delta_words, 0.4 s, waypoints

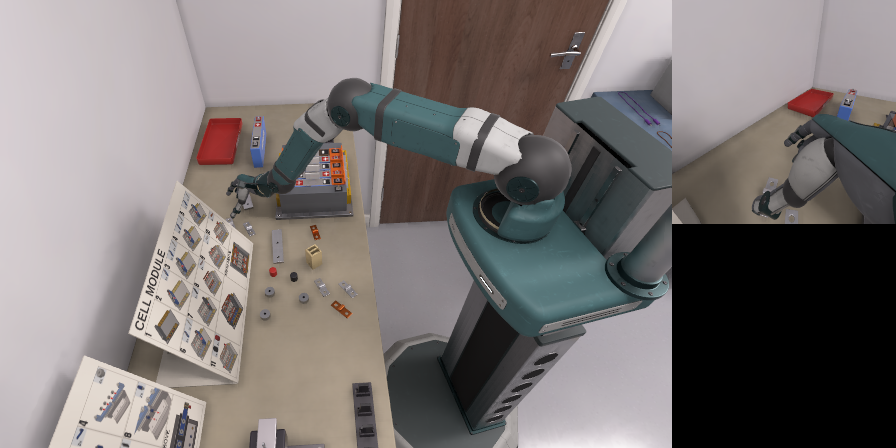R -323 863 875, -61 77 -19, -31 -1 95, 57, tips 17 -2 124, 15 97 125, 6 43 74. Base. Camera 936, -1 74 67, 100 1 0

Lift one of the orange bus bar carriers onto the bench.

R right 19 up 32 away 21 cw 2 tipright 1 open 1t499499500i500500500m499500500 B500500500
